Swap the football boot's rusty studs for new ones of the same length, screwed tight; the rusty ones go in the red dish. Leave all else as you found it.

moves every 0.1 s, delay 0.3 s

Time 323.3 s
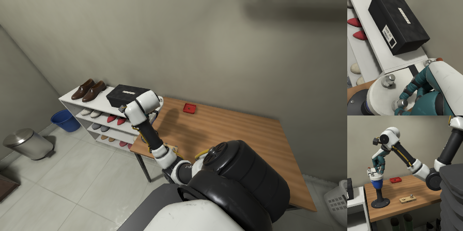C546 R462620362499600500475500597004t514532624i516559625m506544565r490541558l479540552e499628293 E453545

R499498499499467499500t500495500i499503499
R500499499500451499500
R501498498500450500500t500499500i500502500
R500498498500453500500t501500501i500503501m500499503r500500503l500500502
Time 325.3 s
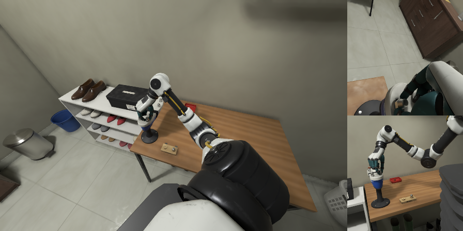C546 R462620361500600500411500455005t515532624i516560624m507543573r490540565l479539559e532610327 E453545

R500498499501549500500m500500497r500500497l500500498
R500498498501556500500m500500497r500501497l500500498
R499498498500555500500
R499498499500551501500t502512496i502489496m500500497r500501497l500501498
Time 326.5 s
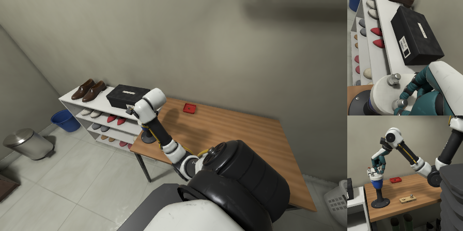C546 R462620362499600500457500590004t515532624i516559625m507544563r490542556l478541551e503629295 E453545

R499498498500525499500t500498500i500502500
R499498499500491499500t500496500i500503500r500499500
R500499499500462499500t501496500i500504500
R501499499500450499500i500503500
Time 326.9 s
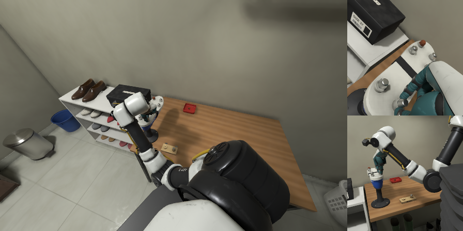C546 R463620362499600500511500599005t514532624i516560625m507545563r490543556l478542551e491626288 E453545

R500498498500450500500m500500502r500499502l500499502
R499498498500452500500t500499500i499502500m500499506r500499506l500499503
R498498498500454500500m499500507l501497504
R498498498499454500500l501499505
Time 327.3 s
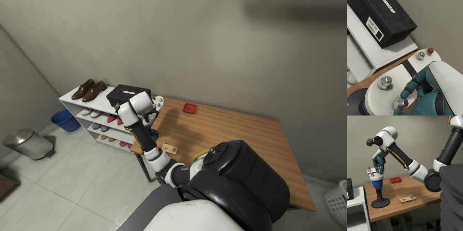C546 R463621362500600500479500598011t515528624i516564625m507545563r490542556l478542551e498628292 E453545

R499498497499454500500m499501504r500500502
R500499497499453501500m500500502r500500502l500500503
R500499497499450501500m500500502r500500502
R499499498499446501500m500500502r500500502l500500502
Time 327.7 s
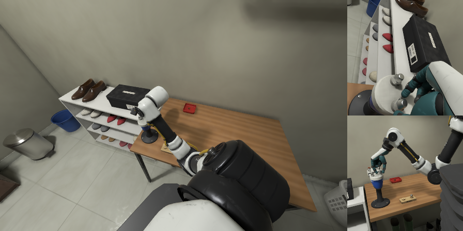C546 R462620362501600501425500566013t515527624i515567625m506544569r490541562l479539555e521627307 E453545

R498498499499443501500m500500502r500500502
R498498499499443500500m500499503r500500502
R499497499499453501500t500504500i500496500
R499497498499470501500m500500501
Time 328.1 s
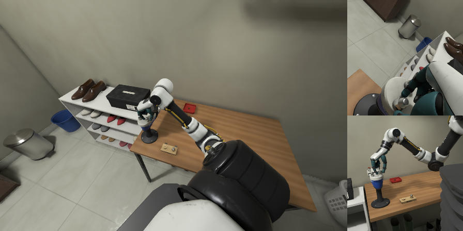C546 R462621362501600501400501504013t515527624i515567625m506544572r490540564l478539559e538614322 E453545

Ri500496500
R500498498500500500500t500503500i500496500
R500498499500519500500t500502499i500498499
R500499499500540500500t501507498i501494498m500500498r500500498l501500498
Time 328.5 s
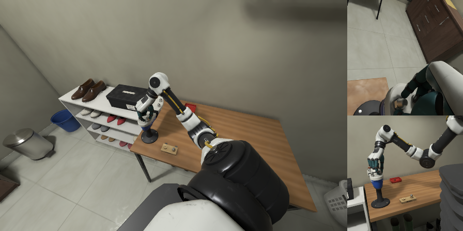C546 R462620361500600500416500445009t515530624i515564625m506543574r490540566l478539560e529610328 E453545

R501499498500554500500t502512496i502490496m500500497r500500497
R500498498500558500500t502513496i502488496m500500497l501500497
R499498498500556501500i502487496m500500497r500500497
R499498498501551501500m500500497r500500497l500500498
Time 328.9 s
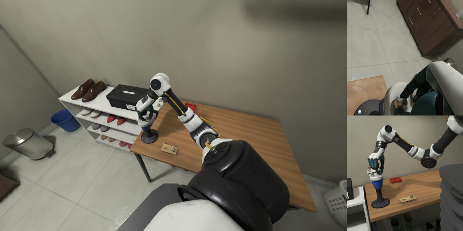C546 R462620361500600500406500466006t514531624i516561624m506544574r490540566l479539559e535611326 E453545

R499498498501548500500i502488496m500500497l500500498
R499498498500545499500m500500497r500500497l500500498
R499498498500545499500t503513496m500500497l500501498
R499498498500545499500
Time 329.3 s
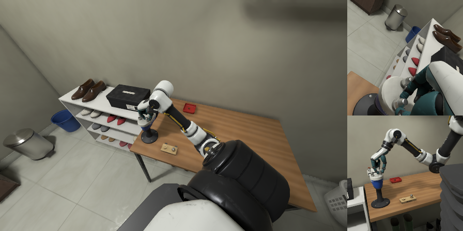C546 R462621362499600500408500539004t514533623i516560624m506544570r490540562l479539556e535620316 E453545

R499498498500546499500t504513496i501489496m500500497r500501497l500501498
R499498498500547499500
R499498498500544499500t502507498i501494498m500500499r500500499
R499498498500538499500t499500500i501500500m500500502r500499502l500500501
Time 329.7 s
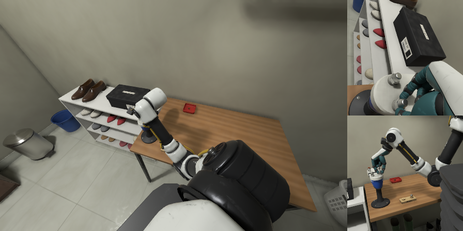C546 R462621362499600500448500585004t513533623i516560624m507544566r490540559l479540554e510629299 E453545

R498498498500515499500t500498500i501502500m500500502
R498498498500481499500t500497500i500503500
R500498499500457499500
R501498499501450500500
